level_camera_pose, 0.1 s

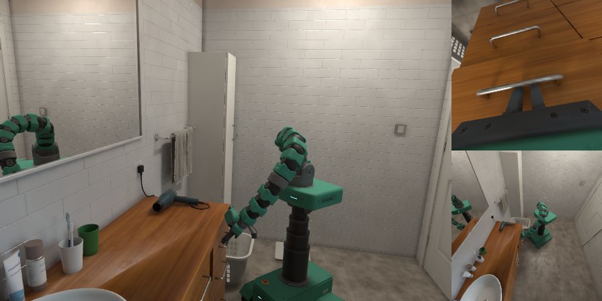R 15 721 1328, -62 78 12, -19 0 -98, 15. Camera 799, 1 20 98, 100 -3 0
R504680582438578512481500402015

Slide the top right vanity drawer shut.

R503681582438578511481500402015
